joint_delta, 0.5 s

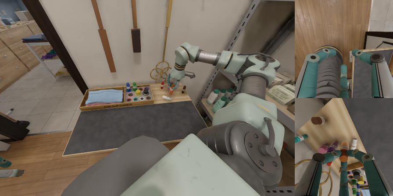R joints 110 81 -110 106 -125 101 81, 421 -505 115, 13 -7 -99, -3 100 -7, 16, tips 0 -16 146, 14 8 147, -14 8 146. L joints 126 64 -125 134 -116 89 41, 390 300 145, 18 1 -98, 98 1 18, 48, tips 0 32 147, 27 -16 147, -28 -16 147. Torso joints 269. Base. Head -36 46. Camera 90 -48 546, 56 -40 -72, -58 -81 0

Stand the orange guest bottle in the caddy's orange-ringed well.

R551438481467524537515485t500509496i488493494m511494495 L499500500500500500500501t500500500i500500500m501501500 B500500500
